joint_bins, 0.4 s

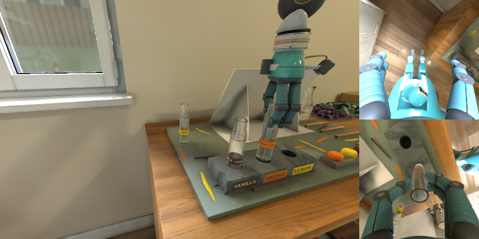R joints 27 133 -48 132 -67 48 71, 239 -457 169, -1 0 -100, -57 82 1, 26, tips 0 -23 145, 12 20 147, -12 20 147. L joints 122 32 -67 72 -69 107 -19, 440 -21 428, 1 0 -100, 0 -100 0, 126, tips 0 75 145, 12 -74 147, -12 -74 147. Torso joints 478. Base. Head -46 21. Camera 173 -67 291, 65 -67 -36, -72 -70 0

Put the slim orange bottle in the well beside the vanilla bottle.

124 124 128 128 122 125 132 23 128 128 128 128 128 128 128 128 128 128 128 128 128 128 128 128 255 128 128 128 128 128 128 128 128 128 128 128 128 128 128 128
